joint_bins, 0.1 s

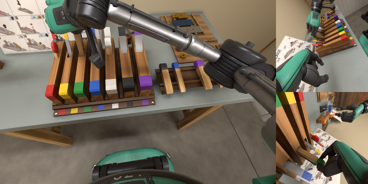R joints 78 16 -66 106 34 -63 -25, 555 132 947, 78 0 -63, 0 100 0, 3, tips 15 33 124, 16 58 125, 7 45 63, -10 42 56, -22 41 51. L joints 60 81 -29 92 117 -90 -58, 469 397 970, 1 0 -100, -33 94 0, 18, tips 15 -24 125, 15 -70 126, 7 -43 74, -10 -40 66, -21 -39 60. Torso joints 172. Base. Camera 167 -11 1195, 48 -9 -88, -14 -99 3

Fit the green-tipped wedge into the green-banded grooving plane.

127 128 128 128 129 128 128 0 129 133 125 129 123 125 128 128 129 128 128 128 128 128 128 128 128 128 128 128 128 128 49 128 128 128 128 128 128 128 128 128 128 128 128 128 128 128 128 128 128 128
